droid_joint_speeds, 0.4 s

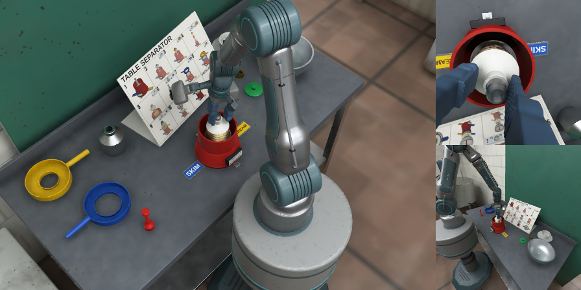R joints 35 19 132 17 30 -12, 371 -191 185, 8 12 -99, 60 78 15, 40. Torso joints 223. Base. Camera -122 645 1442, 28 -49 -82, -87 -49 0

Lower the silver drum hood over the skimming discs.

[-0.05, -0.18, -0.06, -0.12, 0.22, 0.19, 0.42, 0.000, 0.000, 0.000, 0.000]
